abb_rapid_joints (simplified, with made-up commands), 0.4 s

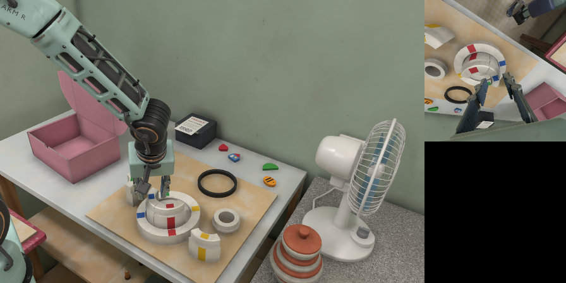R joints -38 14 -44 133 50 41 71, 404 79 128, 15 34 -93, -90 43 2, 43. Torso joints 400. Camera 98 -525 711, 53 65 -54, 79 -61 5
MoveAbsJ [-38.0,13.9,-44.0,133.2,50.0,40.8,71.3], v10, fine, tool0;
g_MoveTo 43.2;
Set_torso [400.2];

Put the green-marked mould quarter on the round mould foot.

MoveAbsJ [-48.8,10.9,-43.7,131.9,41.1,36.8,92.1], v150, fine, tool0;
